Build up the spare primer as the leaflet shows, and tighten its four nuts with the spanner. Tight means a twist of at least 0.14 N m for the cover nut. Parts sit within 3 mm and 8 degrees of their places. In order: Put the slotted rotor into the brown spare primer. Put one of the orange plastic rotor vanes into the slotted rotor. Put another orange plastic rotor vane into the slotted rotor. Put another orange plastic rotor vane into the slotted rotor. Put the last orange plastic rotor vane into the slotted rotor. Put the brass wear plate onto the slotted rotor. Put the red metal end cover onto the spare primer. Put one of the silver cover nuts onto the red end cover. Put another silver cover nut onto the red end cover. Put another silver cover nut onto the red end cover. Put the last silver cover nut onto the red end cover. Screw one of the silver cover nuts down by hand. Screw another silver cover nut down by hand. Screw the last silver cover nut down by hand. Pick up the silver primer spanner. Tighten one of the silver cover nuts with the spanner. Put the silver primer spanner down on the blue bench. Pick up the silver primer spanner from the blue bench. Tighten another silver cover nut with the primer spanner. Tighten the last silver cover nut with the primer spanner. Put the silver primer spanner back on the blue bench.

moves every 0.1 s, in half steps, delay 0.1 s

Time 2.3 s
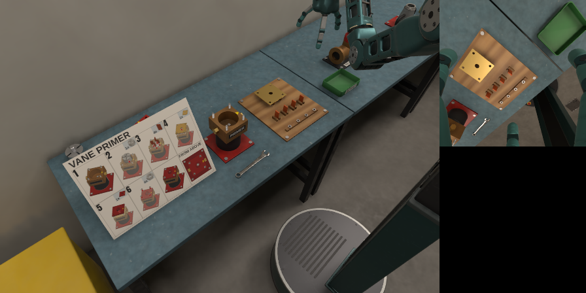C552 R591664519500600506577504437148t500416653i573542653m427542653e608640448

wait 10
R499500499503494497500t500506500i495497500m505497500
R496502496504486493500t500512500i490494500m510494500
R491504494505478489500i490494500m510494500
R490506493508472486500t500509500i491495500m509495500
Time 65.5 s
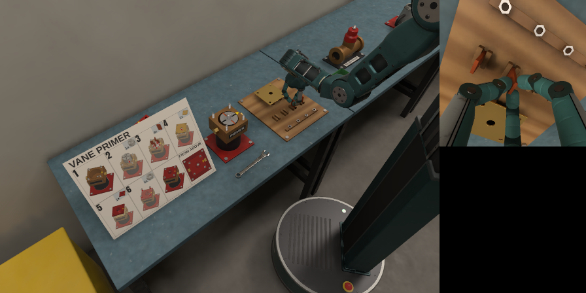C552 R572722489500600500424500435007t500490653i511506651m489506652e593653422

R490426492500470500500i493496496m510494494
R481424485500464500500i495497498m509494495
R472426481500464500500
R461434475500464500500
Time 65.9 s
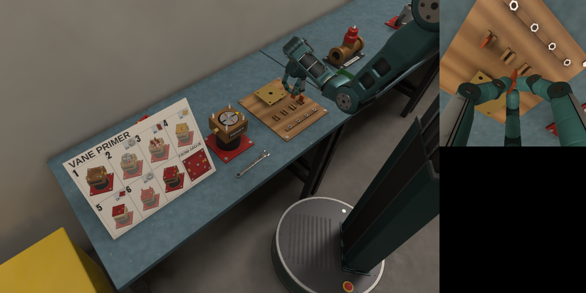C552 R569706486500600500442500418006t500490653i510506651m490506652e595655417

R452442470500464500500
R444452464498464500500i496497497m508493495
R440460461498462500500i496496497m508493495
R435468457500462500500i496496497m508493495
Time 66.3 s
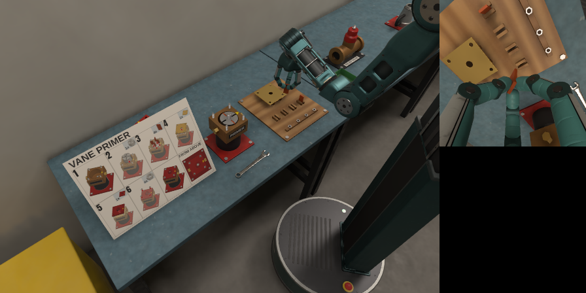C552 R557695478500600500467500406006t500490653i510506650m490506652e593655414

R433474456500464500500t500511495i496496498m508493495
R433476456500464500500i496496498m508493495
R433476458498464500500i496496498m508492495
R433476456498464502500t500511494i496496497m508492495
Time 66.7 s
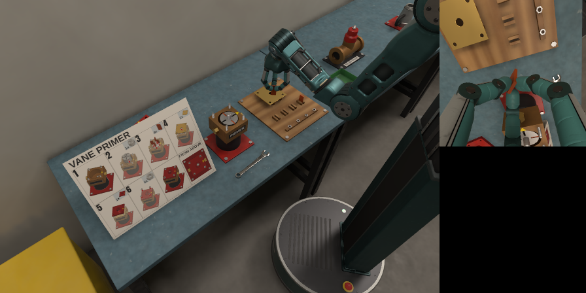C552 R543689469501600500494500400006t500490653i510506651m490506652e589655412

R433476456500464502500i496496497m507492495
R433476458500462502500i496496498m507492495
R433476456498462500500i497496498m507491495
R433476456498464500500i497496498m507491495
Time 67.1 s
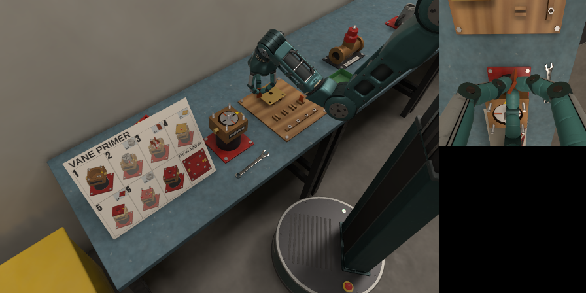C552 R528684459500600500522500402006t500490653i510506651m490506652e584653411

R433478456500464500500i497496498m507491495
R433490456500464500500i497496498m507491495
R435504457498464502500i497496498m507491495
R449530469498464502500i497496498m507491495
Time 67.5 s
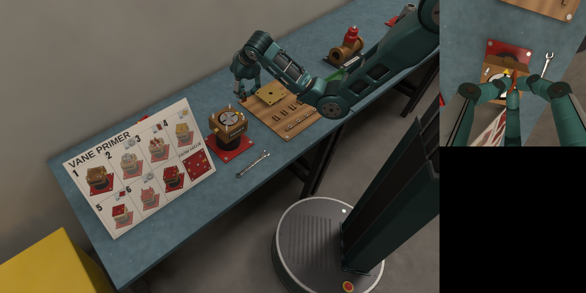C552 R512683449500600500550500414006t500490653i510506651m490506652e577651410

R470552481500468500500i498496498m507491495
R488552490500478500500i498496498m507491495
R497538496500488502500i498496498m507491495
R500520500500494502500t499512494i498496499m507491495
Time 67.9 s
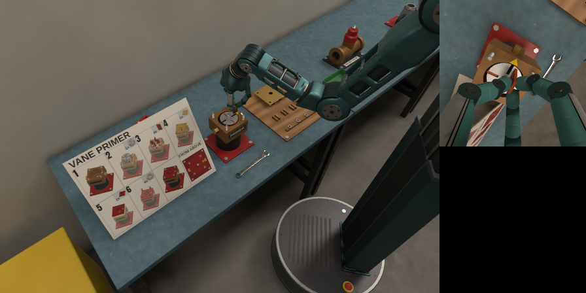C552 R509692447500600500562500422006t500490653i511506651m490506652e579652409

Ri498496499m507490495
Ri498496499m507490495
Rt499510494i500497499m505492496
Rt499509496i501497500m504493497
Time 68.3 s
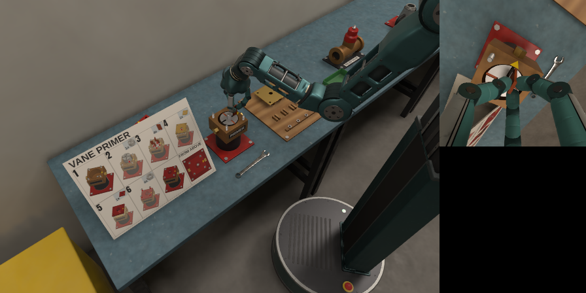C552 R509693447500600500563500422006t500490653i511506651m490506652e579652409

R500500500502506502500i501497500m504493497
R498500500507510503500i501497500m504493497
R496502501509510502500t499510495i500497499m504493497
R496502499507508503500i500497499m504493497
